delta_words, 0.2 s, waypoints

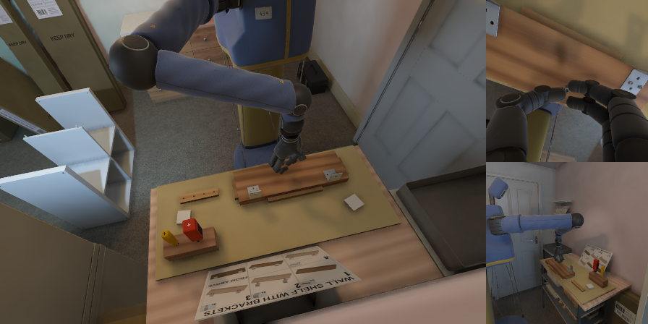R 121 805 526, 0 100 0, -86 0 -51, 1, tips 0 -14 158, 15 11 161, -15 10 160. Camera 914, -6 82 57, 100 7 0

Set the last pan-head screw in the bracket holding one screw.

R right 53 up 1 away 9 tipaway 0 close 1t500500499i500498499m500501499
